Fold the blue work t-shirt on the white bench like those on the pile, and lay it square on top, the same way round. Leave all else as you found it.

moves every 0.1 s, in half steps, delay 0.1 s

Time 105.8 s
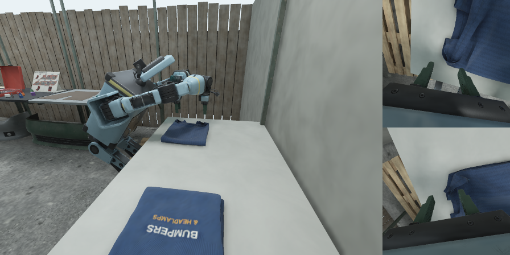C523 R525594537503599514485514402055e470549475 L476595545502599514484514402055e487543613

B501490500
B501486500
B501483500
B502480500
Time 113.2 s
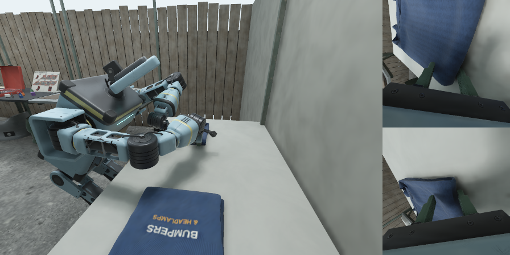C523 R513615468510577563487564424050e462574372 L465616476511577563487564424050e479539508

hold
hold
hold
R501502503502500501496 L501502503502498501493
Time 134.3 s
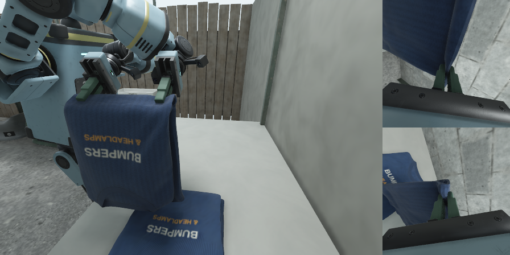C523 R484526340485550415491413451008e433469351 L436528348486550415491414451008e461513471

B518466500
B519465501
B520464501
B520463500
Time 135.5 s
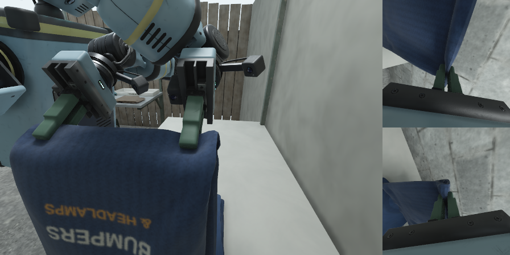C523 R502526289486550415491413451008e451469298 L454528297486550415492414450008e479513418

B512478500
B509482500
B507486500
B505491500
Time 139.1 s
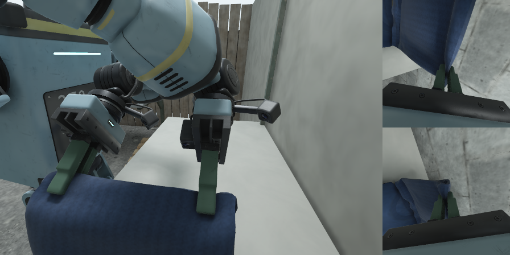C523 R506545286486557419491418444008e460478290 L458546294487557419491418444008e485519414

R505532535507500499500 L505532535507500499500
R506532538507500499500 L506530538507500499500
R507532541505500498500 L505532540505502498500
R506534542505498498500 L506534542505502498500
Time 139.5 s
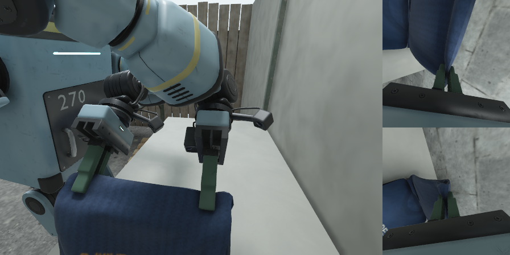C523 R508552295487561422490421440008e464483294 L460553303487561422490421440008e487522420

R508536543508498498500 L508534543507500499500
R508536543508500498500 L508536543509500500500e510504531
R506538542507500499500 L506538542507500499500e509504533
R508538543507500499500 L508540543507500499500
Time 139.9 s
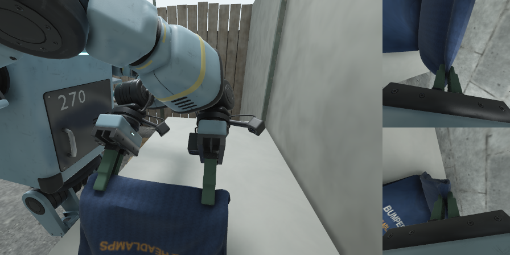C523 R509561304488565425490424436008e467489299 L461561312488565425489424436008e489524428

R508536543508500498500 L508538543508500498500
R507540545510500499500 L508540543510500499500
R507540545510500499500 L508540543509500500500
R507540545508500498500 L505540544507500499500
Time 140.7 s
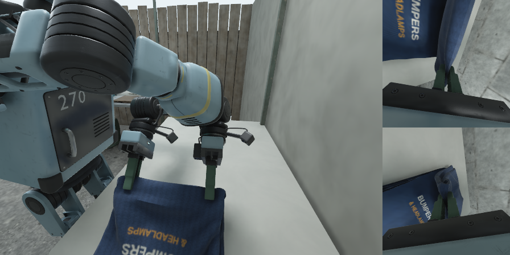C523 R513578323489574433488433427008e471501311 L464579332489574433488433427008e490528442

R507536545507500499500 L508536543507500499500
R507534545508500498500 L507536545508500498500
R506534542508500498500 L506536542508500498500
R507534541508500498500 L507534541507500499500
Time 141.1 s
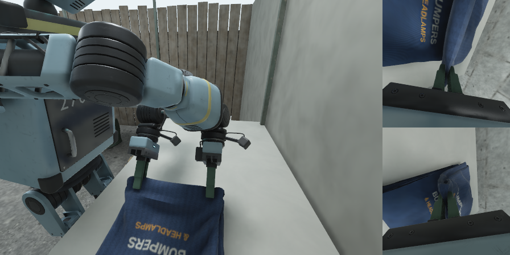C523 R514586333490577438487437424008e472508319 L466587341490578438487437423008e489531449

R507534541507500499500 L507532541507500499500e499500527
R507532541507500499500 L508532539507500499500e500498525
R506530538507500499500 L507532536507500499500e497500521
R504530534506498497500 L504530534507500499500
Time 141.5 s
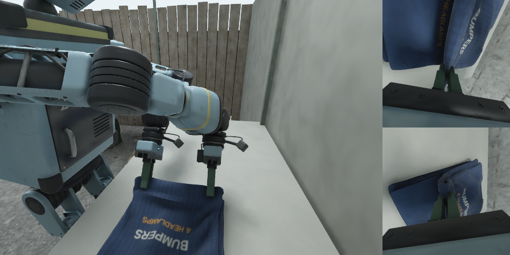C523 R515592341490580441487440421008e472513324 L467593349490580441487440421008e489531454

R506530531506500497500 L505530532507500499500
R505532528507500499500 L503530527505500498500
R506530526 L505530524505500498500
R503528523505500498500e494530519 L503530523505500498500
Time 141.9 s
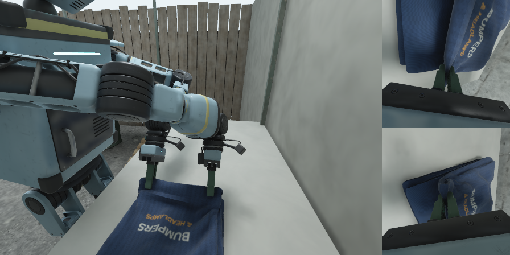C523 R517600348491583445487444418008e471520332 L468601356491583445487444418008e487533459

R502526522505500498500e494530515 L504526521505500498500
R503522520505500498500e496524519 L504524521505500498500
R503520520e494518522 L503522520504500500500
R504516518503500499500 L504516518504500500500
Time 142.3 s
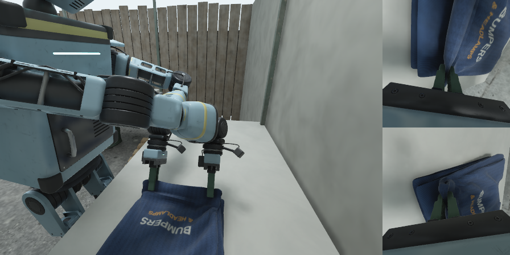C523 R517605352491585448486447416008e469526336 L469606360492585448486447416008e487534461

R504512518503500499500 L504512518
R503510515504500500500 L503510515503500499500
R501508510 L501508510
R502504505 L502506505
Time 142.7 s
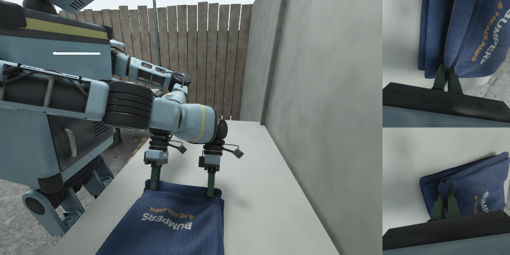C523 R518607355491585449486448416009e468528340 L470608363492585448486448416008e486535463

hold
hold
hold
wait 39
R502504505 L501506507
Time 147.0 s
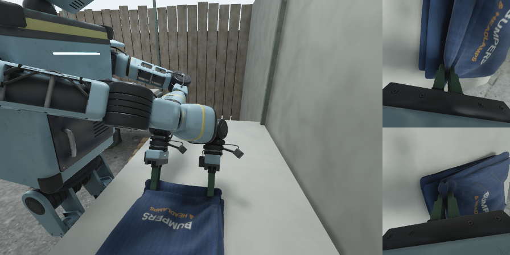C523 R518607355491585449486448416009e468528340 L470608363492585448486448416008e486535463

R501506510 L501508510
R502508513 L501510510
R501510510503500499510 L501510510503500499510
R501508510508498498508 L501508510510500499508
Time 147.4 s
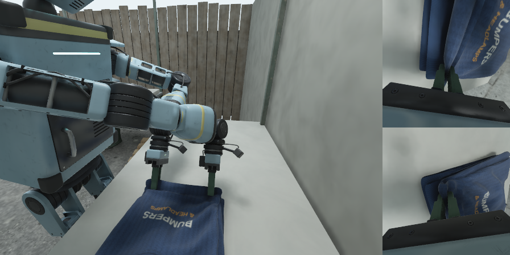C523 R518607356491585449486448416009e467529342 L470608364492585448486448416009e486535464

R501504507513498498509 L501504510515500497513
R503496502515500497500 L503496504515502497500
R501498503515502497508 L500498504515500497510e512480475
R501498503515500497500 L500498504515500497500
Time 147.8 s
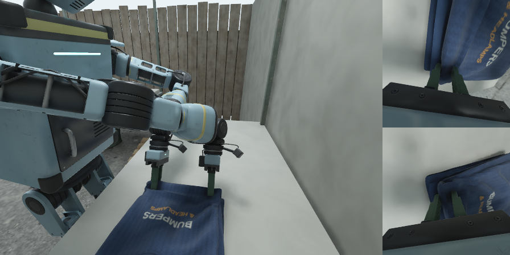C523 R518608358493590458485457411032e469527335 L470609366494591458485458411031e488532461

R500498504514500499506 L500496504514500499507
R502496505514500499500 L501496503514500499500
R500498504514500499508 L500496504515500497507
R500498504515500497500 L502496505515500497500
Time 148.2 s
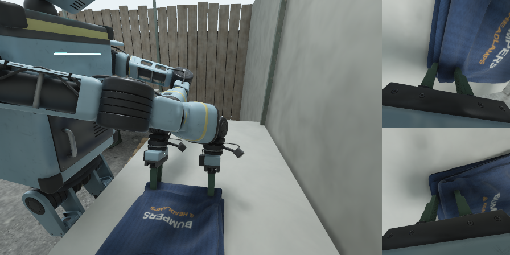C523 R518607359495595468485467407046e471524328 L470608367495595469485468406045e489529455

R501496507515500497500 L502496505513500498500
R500496512513500498500 L500498512513500498500
R504498518512500500500 L501498519512500500500
R503498523512500500500 L503498523510500499500
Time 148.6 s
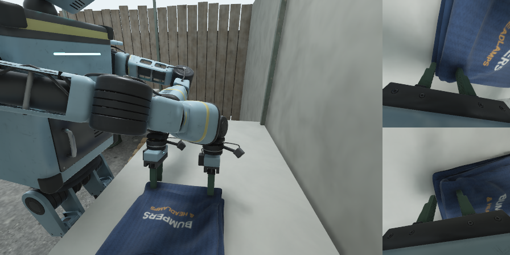C523 R519606362497597478484477404046e471523324 L471607370496597478485477404045e490527452

R503500523510500499500 L505500524510500499500
R503498523510500499500 L504500521510500499500
R503498523510500499500 L504498521510500499500
R503498520510500499500 L503498520510500499500
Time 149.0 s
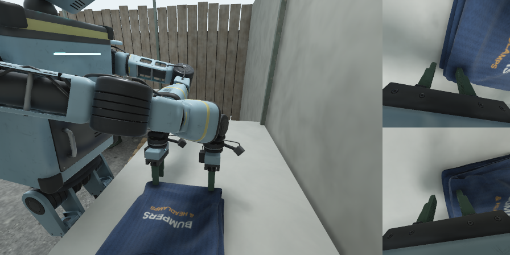C523 R520606366498599485484485402046e471523324 L472607374498599485484485402045e490525453

R503500520510500499503 L503498520510500499503e503484495
R501498514 L502496513
R501494507503500499504 L501494507503502499505
R501490503500500500500 L500492504
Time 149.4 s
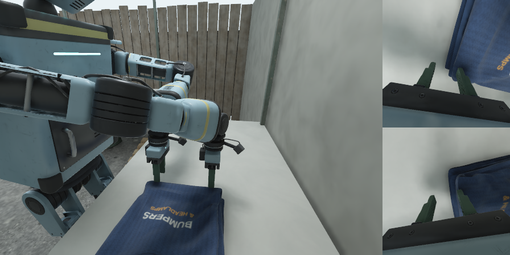C523 R520605370498599490484490402053e471523324 L472606378498599490484489402053e491522453

R502486501498500499506 L499486502500500500506
R499482502 L499480502
R500478500499500502507 L500476500500500500507
R501470498 L501470498
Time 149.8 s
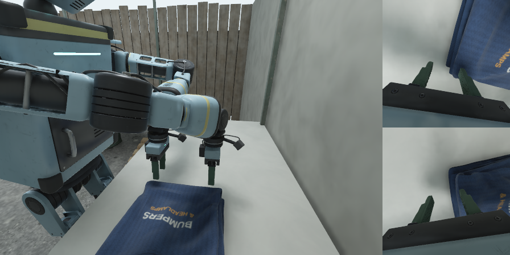C523 R520601370498599489484489402066e471521323 L472602378499599490484489402066e491520454

R500464496500500500508 L499464497497500501508
R499458493498500499500 L498460495
R497454489497500501508 L499454490500500500508
R496448486 L497448485500500500500
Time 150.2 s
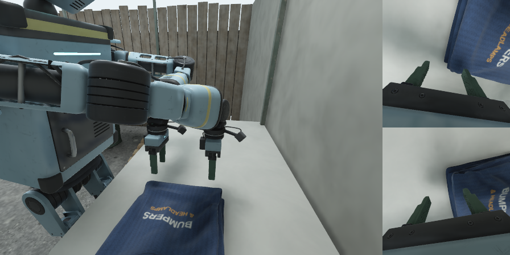C523 R520592369498599488484488402082e472515320 L472593377498599488484488402082e492515454

R497446480500500500508 L496446482499500502508e502464488
R497444477 L497444477
R498442476499500502507 L496442475498500499507
R495444472 L495444472
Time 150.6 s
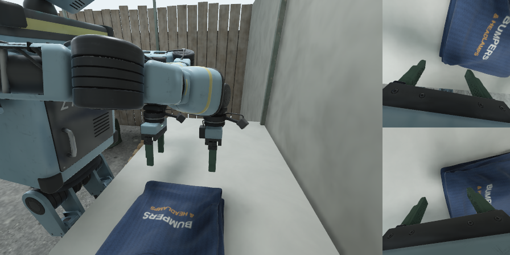C523 R519579364498599488484488402097e472507314 L471580372498599488484487402097e492508451

R495446468497502501506 L494444469499500502506
R496448466 L494448467
R495454468500500500505 L495454468500500500504
R494460469 L494460469
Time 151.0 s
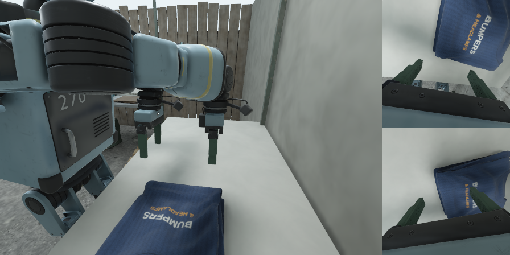C523 R518568357498599487484487402108e471501306 L470569365498599487484487402107e492502445

R496464470497500501500 L496464470498500499503
R496472475 L496472475
R496478482 L497478480
R499488490 L497488489
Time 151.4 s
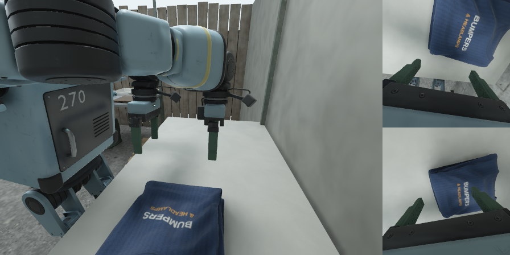C523 R517561351498599486484486402108e469497301 L469562359498599487484486402110e492499440

R500496496
hold
hold
L500500500
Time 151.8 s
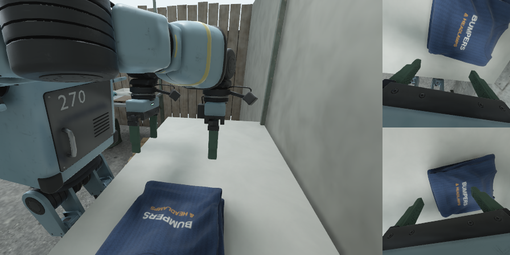C523 R517561351498599486484486402108e469496301 L469562359498599486484486402110e492499440

hold
B497500500
B487500500
B473500500
L493498501500500500500 B460500500
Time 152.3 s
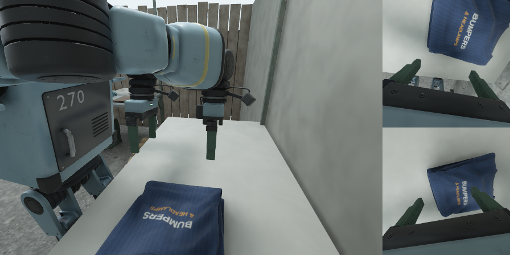C523 R513561351497599486484486402108e463496302 L465562360497599487484486402110e486499441

B450500500
B442500500
R497500501 B440500500
B440500500
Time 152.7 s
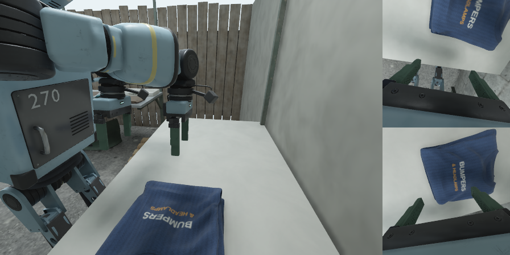C523 R488561356498599486484486402108e440496306 L440562364498599487484486402110e462499445

L500500500 B444500500
Le500492500 B451500500
B461500500
B474500500
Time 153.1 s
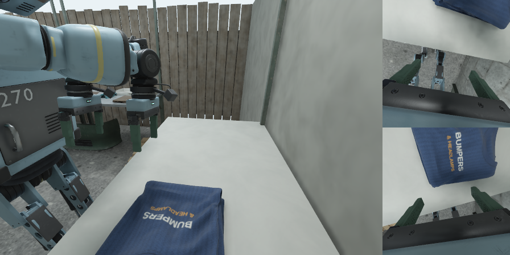C523 R465560359498599486484486402108e418496309 L417561367498599486484486402110e440498448

B488500500
hold
hold
hold
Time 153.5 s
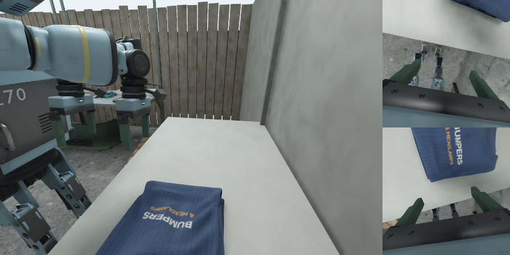C523 R463561360498599486484486402108e414496310 L415562368498599486484486402110e437498449

hold
hold
hold
hold
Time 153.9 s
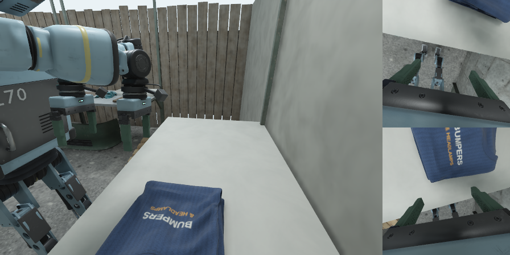C523 R463560360498599486484486402108e415496310 L415562368498599486484486402110e437498449

hold
hold
hold
hold
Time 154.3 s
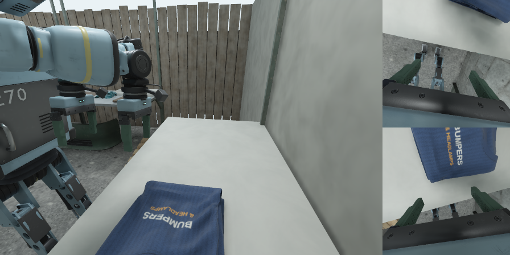C523 R463561360498599486484486402108e415496310 L415562368498599486484486402110e437498449

hold
hold
hold
hold
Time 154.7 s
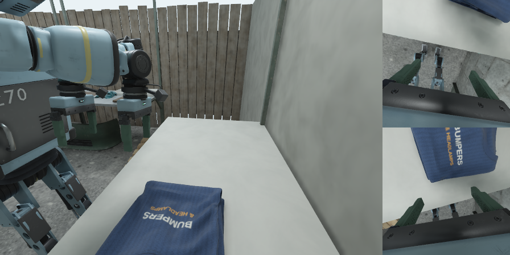C523 R463561360498599486484486402108e415496310 L415562368498599486484486402110e437498449

hold
hold
hold
hold
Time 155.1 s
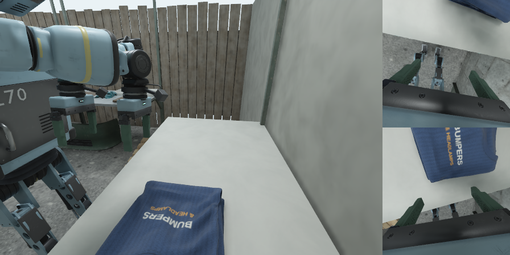C523 R463561360498599486484486402108e415496310 L415562368498599486484486402110e437498449

done
